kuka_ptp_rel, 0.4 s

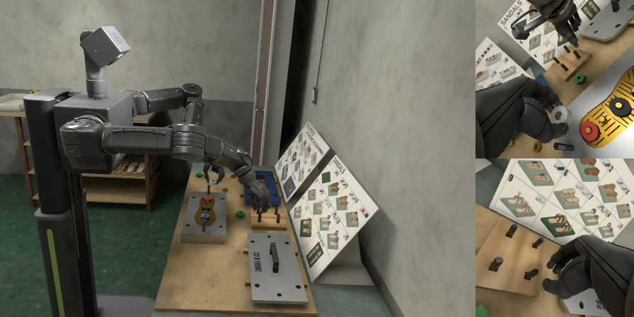R joints 96 11 -121 78 63 -65 102, 619 -48 91, -2 0 -100, 93 -36 -2, 15, tips 13 26 104, 20 53 105, 5 53 105, -9 34 55, -18 33 50. L joints 97 41 -114 131 43 -73 97, 445 94 130, 0 0 -100, -100 9 0, 22, tips 13 -21 104, 20 -56 105, 5 -55 105, -8 -36 47, -18 -35 43. Torso joints 742. Base. Camera 482 -1164 714, 4 93 -36, 100 -2 6

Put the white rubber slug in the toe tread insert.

R: PTP_REL {A1 0.03, A2 -0.06, A3 0.05, A4 -0.12, A5 0.09, A6 -0.04, A7 -0.13}
R: GRIP(7.9)
R: SET_thumb({thumb_x -0.1, thumb_y 1.2, thumb_z -0.4})
R: SET_index({index_x 0.2, index_y -1.4, index_z 0.0})
R: SET_middle({middle_x 0.0, middle_y -1.2, middle_z -0.5})
R: SET_little({little_x 0.3, little_y 0.0, little_z -1.2})
L: PTP_REL {A1 4.39, A2 -25.26, A3 -6.63, A4 -11.89, A5 5.49, A6 2.55, A7 15.54}
L: GRIP(6.6)
